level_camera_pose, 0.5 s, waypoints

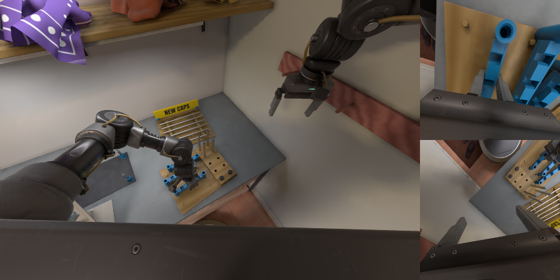R 265 335 345, 0 100 0, -100 0 2, 110. L -103 744 239, 0 100 0, -58 0 82, 26. Base. Head 1 54. Camera 776, 0 82 57, 100 0 0
R566584336500600500400500502110 L474686310500600500442500582026 B500500500 E500500

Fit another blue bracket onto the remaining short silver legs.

L474682310500600500443500582000
